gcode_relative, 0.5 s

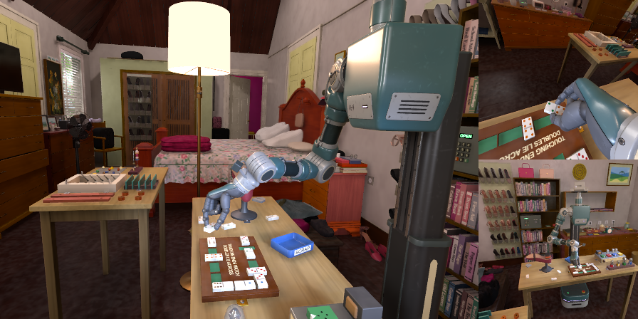R 467 -78 890, 23 33 -92, 84 -54 2, 10, tips 15 29 124, 15 64 125, 7 45 64, -10 43 57, -22 42 52. Base. Camera 411 699 1217, -2 -99 -17, -100 2 3

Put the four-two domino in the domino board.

G91 G1 X-7.4 Y52.0 Z-11.4 A-0.1 B0.0 C20.4 S0.0
